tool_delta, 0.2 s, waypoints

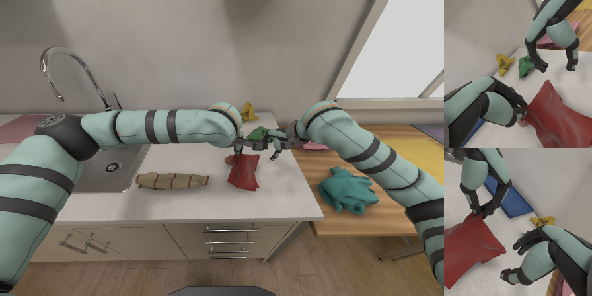R 155 348 353, -12 99 -2, -32 -2 95, 38, tips 13 14 105, 18 65 106, 4 65 106. L 53 342 343, 13 99 0, -22 3 -97, 0, tips 13 -38 102, 19 -47 105, 4 -47 104. Base. Head 0 35. Camera 1364, 0 68 73, 100 0 0

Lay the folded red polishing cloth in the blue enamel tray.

R503506504507506501499t500501500i500499500m500499500 L500500500500499501500t504476487i497519491m500509496 B500499500
